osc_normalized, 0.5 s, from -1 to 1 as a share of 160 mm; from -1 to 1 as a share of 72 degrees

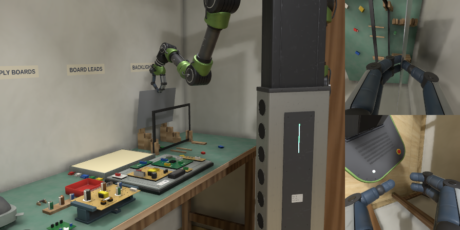R 128 -146 602, 13 66 -74, 39 65 65, 28, tips 0 -23 129, 12 22 131, -12 22 131. L 626 431 1108, 0 0 -100, 68 73 1, 0, tips 0 5 144, 12 -7 146, -12 -6 146. Base. Camera -1396 683 1267, 98 -16 -15, -16 -99 -2

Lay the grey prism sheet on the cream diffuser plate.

[0.000, 0.000, 0.000, 0.000, 0.000, 0.000, 0.55, 0.000, 0.000, 0.000, 0.000, 0.000, 0.000, 0.000, 0.000, 0.000, -0.221, -0.242, 0.598, 0.071, -0.069, 0.000, 1.00, 0.000, 0.004, 0.010, 0.000, 0.000, 0.000, 0.000, 0.000, 0.000, 0.000, 0.000, 0.000]
